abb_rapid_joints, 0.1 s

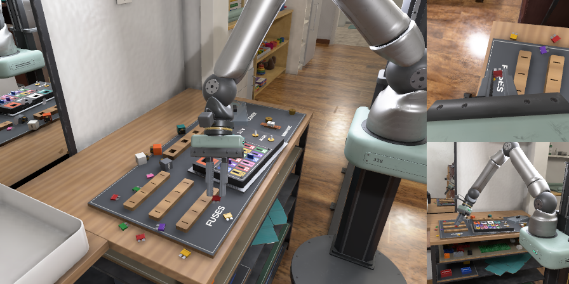R joints 71 41 23 111 41 29 75, 449 -326 81, 52 24 -82, 28 -95 -10, 17. Torso joints 481. Base. Camera 948 -71 521, -77 -41 -49, -47 88 0
MoveAbsJ [70.9,40.8,23.4,111.5,41.4,29.1,75.1], vmax, fine, tool0;
g_MoveTo 16.7;
Set_torso [481.5];
Set_base [0.0,0.0,0.0];

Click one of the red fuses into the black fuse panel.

MoveAbsJ [63.6,34.5,13.2,111.9,32.5,35.4,87.9], vmax, fine, tool0;
g_MoveTo 0.0;
Set_base [-0.1,0.0,0.0];
